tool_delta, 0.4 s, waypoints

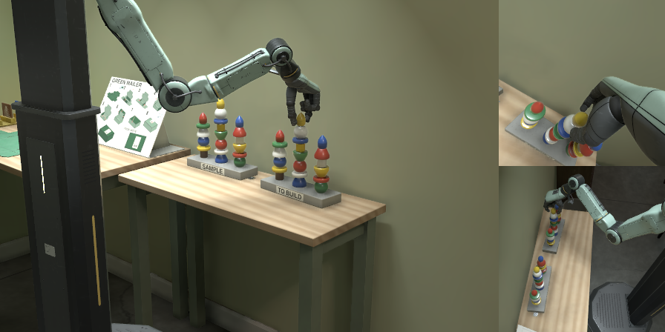R 167 473 2143, 1 100 0, 73 0 69, 26, tips 20 25 149, 20 87 150, 8 52 89, -13 49 80. Camera 738, 0 28 96, 100 0 0

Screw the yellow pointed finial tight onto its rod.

R499500500500501426499t500500500i500500500m500500500r500500499
